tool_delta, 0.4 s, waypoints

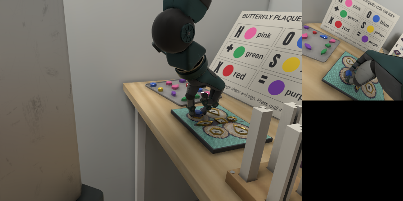R 127 231 525, -8 97 25, 95 0 31, 9, tips 15 29 125, 16 62 126, 7 44 67. Base. Camera 262, 1 37 93, 100 -3 0

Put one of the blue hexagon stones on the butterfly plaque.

R500500503500500500491t500504499i501495499m500500500 B500500500
